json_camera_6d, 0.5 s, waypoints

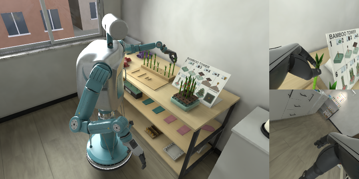R 7 374 900, -3 82 57, 72 41 -56, 96, tips 15 -12 123, 21 106 124, 4 106 125. L 384 -271 1601, 25 96 -14, -93 20 -32, 0, tips 15 -37 124, 16 -58 125, 7 -44 68. Base. Camera 879, 2 -82 -57
{"right": {"position": [0.007, 0.374, 0.900], "rotation": [0.689, -0.395, 0.608, 0.725, 0.408, -0.556], "gripper": 0.096, "thumb": [0.015, -0.012, 0.123], "index": [0.021, 0.106, 0.124], "middle": [0.004, 0.106, 0.125]}, "left": {"position": [0.384, -0.271, 1.601], "rotation": [0.282, -0.207, -0.937, -0.926, 0.198, -0.322], "gripper": 0.000, "thumb": [0.015, -0.037, 0.124], "index": [0.016, -0.058, 0.125], "middle": [0.007, -0.044, 0.068]}, "base": [0.000, 0.000, 0.000]}

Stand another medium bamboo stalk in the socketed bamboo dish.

{"right": {"position": [0.007, 0.374, 0.900], "rotation": [0.688, -0.395, 0.608, 0.725, 0.408, -0.555], "gripper": 0.096, "thumb": [0.015, -0.012, 0.123], "index": [0.021, 0.106, 0.124], "middle": [0.004, 0.106, 0.125]}, "left": {"position": [0.393, -0.262, 1.484], "rotation": [0.213, -0.196, -0.957, -0.962, 0.131, -0.241], "gripper": 0.000, "thumb": [0.016, -0.047, 0.121], "index": [0.018, -0.048, 0.121], "middle": [0.007, -0.044, 0.063]}, "base": [0.000, 0.000, 0.000]}
